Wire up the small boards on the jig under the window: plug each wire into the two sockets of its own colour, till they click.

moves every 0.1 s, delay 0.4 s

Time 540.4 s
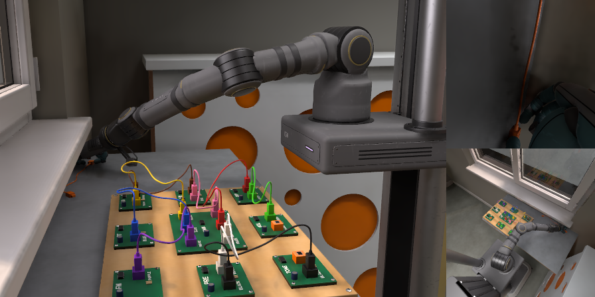C512 R410583575476561575405500470011t514523591i515556592m505537562e508519516

hold
Rt501499500
Rt501502500i500497500
Rt501504500i500495500
hold
Ri501495500
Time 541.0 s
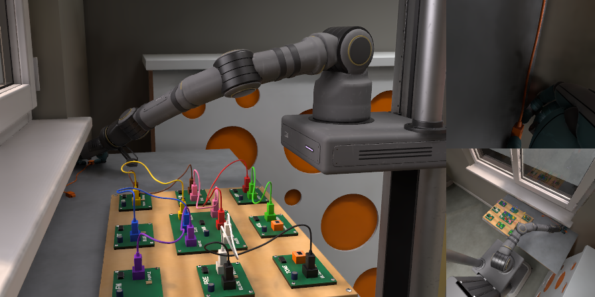C512 R410583576476561575405500469010t514524590i515556591m505537562e508519517

Ri501495500
Rt501502500i501495500
Rt500499499i500498499
Rt501503498i501496497m500500498
Rt501507496i501493495m500500497
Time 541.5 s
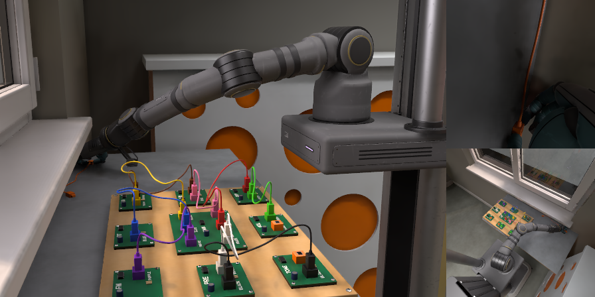C512 R410583576476561575405500470005t514527590i515552592m505537562e508519517

Ri501493496
Rt501508496i501493497m500500497
hold
Rm500500497
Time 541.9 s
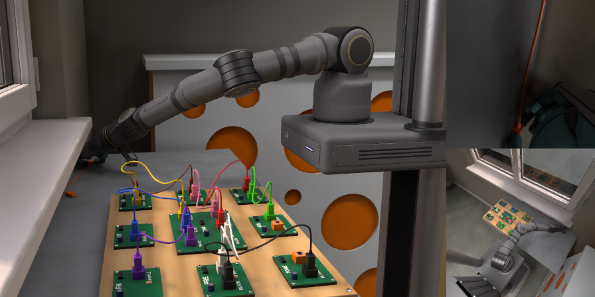C512 R410583576476561575405500470004t514526590i515550591m505537562e508519517

Rt502509496
hold
Rm500500498
R500500500
R504498501
R508496501m500500498
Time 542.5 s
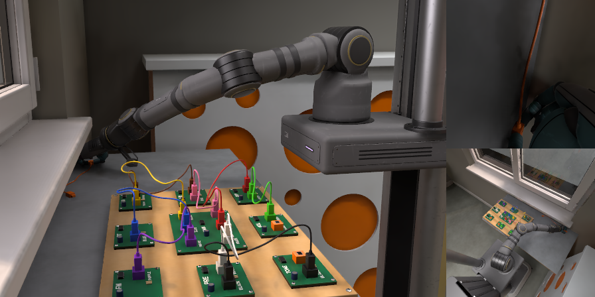C512 R410583576476561575405500469003t514527590i515549590m505537556e508520517

R516494502t502507497i501493498
R523494502t501504498i501496499m500501498
R528492503i501497500
R530491503e517509472
R529489503i500497499e516507475
R526489503m500500501e514505479
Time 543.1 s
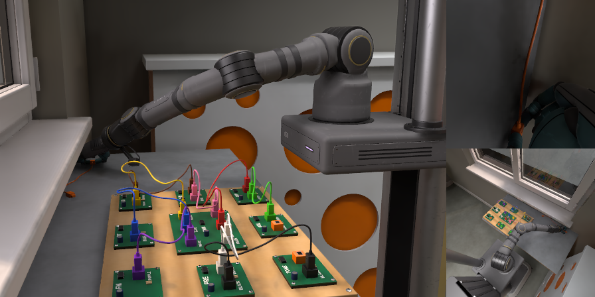C512 R412583577476562575405500469003t515527590i515549591m505537554e509520514

R518491502
hold
hold
hold
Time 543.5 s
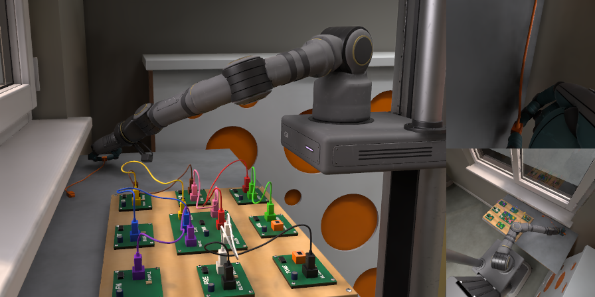C512 R420580577476562575405500469004t515527590i516549592m505538553e513522506

hold
hold
hold
hold
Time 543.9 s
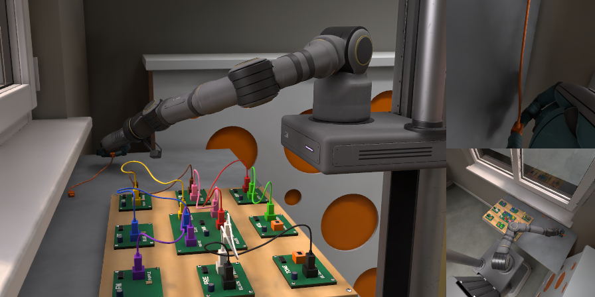C512 R425578578476561575405500469004t515527590i515549592m505538554e516523503

R506494502499501500500
R512486503498501501500
R521475506497502502500
R528466508496503502500
R533458511495505503500e509474482
R535453513494506503500e508468484
R534450514492507505500i501496498e506462488
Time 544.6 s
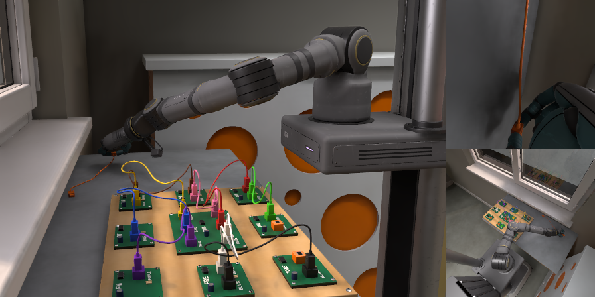C512 R426577578476562575405500470004t515527590i515549592m505538554e516522502

R532448515490509505500t501506498i501495498m500500499
R529446517488510507500t501507497i501494497e503451498
R526445519486512507500e503447503
R524444520485513508500
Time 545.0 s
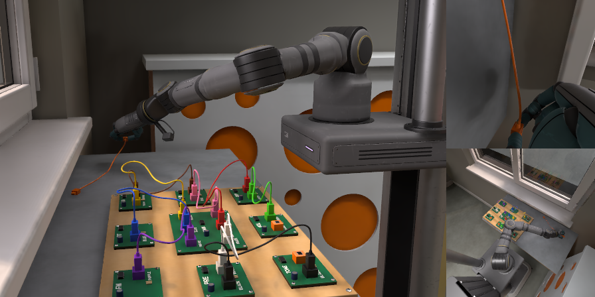C512 R434566581477564573404495474004t515527590i515549592m505538554e518515497

R522443520485513509500t500504499i500497499
R522443521485514509500e510441514
R521443520485513509500t501504498e514442516
R519445519486513508500m500500501e517446517
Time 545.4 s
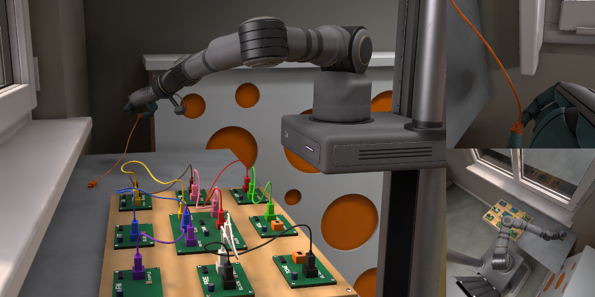C512 R444550585479571567402487484003t515527590i515549591m505538553e520501495

R516447516486512508500e520450517
R513450513488511507500e521456515
R509451510489510506500e521463513
R506455507490509505500
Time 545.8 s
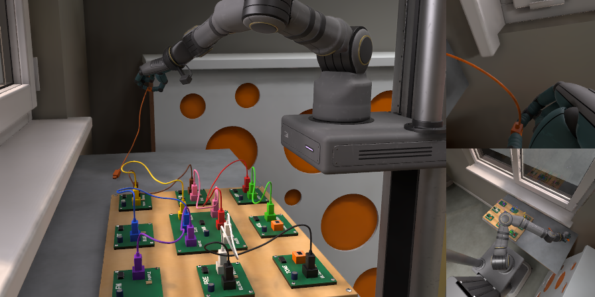C512 R450533590481579558403476500004t514527590i515549592m505538553e522484499

R503457505491508505500
R502459503492507505500
R501461502493506505500
R501465501494506504500
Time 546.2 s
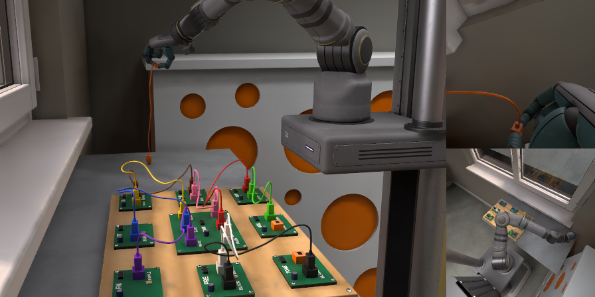C512 R455518594481585549406470515004t515527590i515549592m505538553e528470504

R500470501495505503500
R500479501496504502500
hold
hold
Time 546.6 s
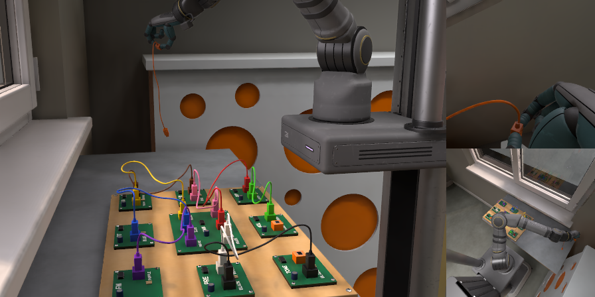C512 R456506595480588543409467525004t515527590i515549592m505538553e532464506

R499498500
hold
hold
hold
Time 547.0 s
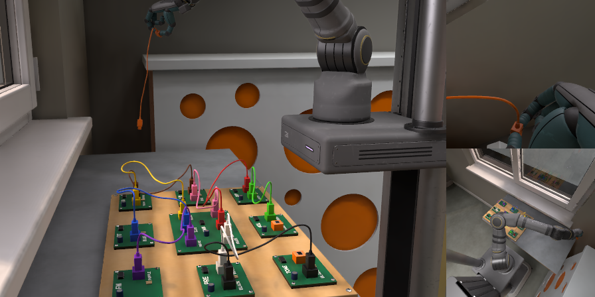C512 R456498595479589540411466531004t515527590i515549592m505538553e533463506

hold
hold
hold
hold
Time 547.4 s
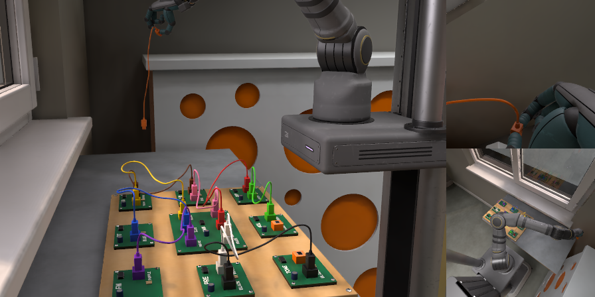C512 R456497595479590539411466531004t515527590i515549592m505538553e533463506

hold
hold
hold
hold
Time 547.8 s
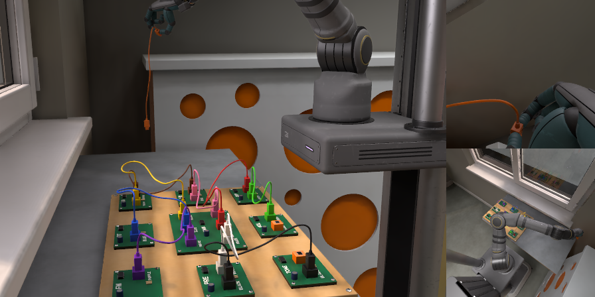C512 R456497595479590539411466531004t515527590i515549592m505538553e533463506

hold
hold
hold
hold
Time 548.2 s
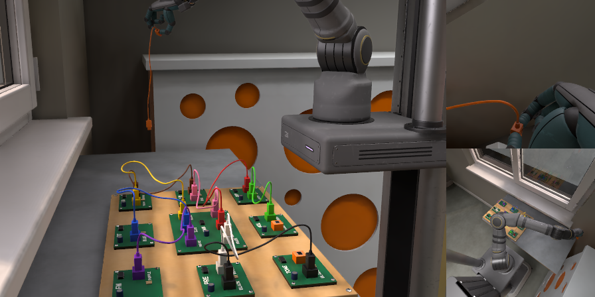C512 R456497595479590539411466531004t515527590i515549592m505538553e533463506

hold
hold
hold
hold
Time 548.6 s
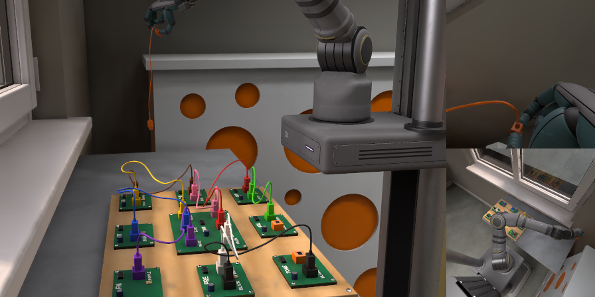C512 R456497595479590539411466531004t515527590i515549592m505538553e533463506

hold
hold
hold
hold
